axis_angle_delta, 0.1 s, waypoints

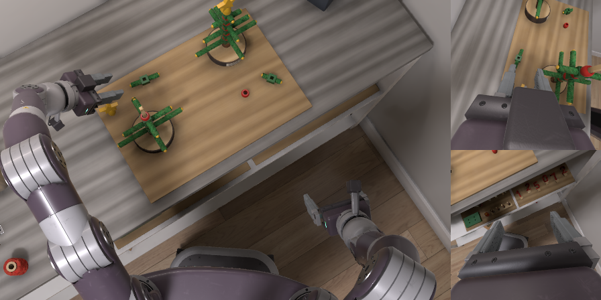R 332 -227 971, 56 21 -80, 35 -94 0, 94. L 561 304 967, 45 -57 -69, -78 -63 1, 41. Base. Camera 148 8 2163, 22 1 -97, 7 -100 1

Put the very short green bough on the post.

right position: 0.0 -0.1 0.0
left position: 5.0 -1.9 -5.4; rotation: 0.00 -0.04 -1.00 9.8
base: 0.0 0.0 0.0
